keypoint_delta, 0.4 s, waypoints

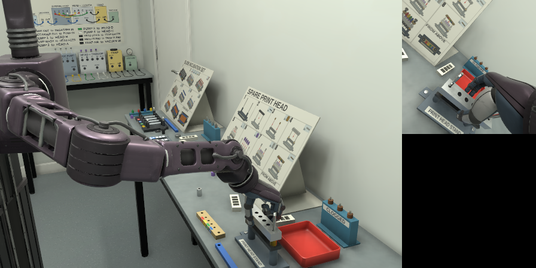R 124 471 766, 0 100 2, 94 0 33, 38, tips 13 14 105, 20 65 105, 5 64 106, -8 33 53, -18 33 48. Base. Camera 559, -1 33 95, 100 3 0

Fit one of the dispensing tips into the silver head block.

R500491500504499502495499499t500500500i500499500m500500500r500501502l500500502 B500500500
